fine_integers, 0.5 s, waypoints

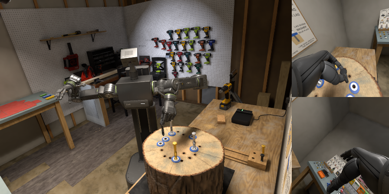R 420 -370 1190, 64 0 -77, 77 0 64, 81, tips 13 -10 103, 18 89 104, 3 90 105, -11 90 102, -24 88 86. L 571 234 1096, 10 -41 -91, -97 -24 0, 8, tips 13 -24 104, 13 -50 105, 6 -38 53, -8 -35 47, -18 -35 43. Base. Camera 1342 313 1566, -91 -17 -38, -13 98 -12
42011,-36990,119024,18164,18186,6605,8060,1258,-1036,10329,1774,8900,10427,332,8964,10527,-1054,8993,10217,-2367,8786,8575,57102,23437,109593,22356,-17435,4937,779,1314,-2359,10415,1308,-5027,10538,583,-3769,5303,-825,-3541,4744,-1844,-3514,4309,0,0,0

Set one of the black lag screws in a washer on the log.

42012,-36949,119037,18163,18187,6603,8060,1254,-1034,10329,1776,8898,10427,330,8962,10528,-1055,8990,10218,-2367,8784,8576,56655,21853,106097,22358,-17434,4935,0,1372,-3598,10027,1509,-3818,10127,581,-3769,5293,-841,-3374,4909,-1791,-3428,4298,-3,8,-3
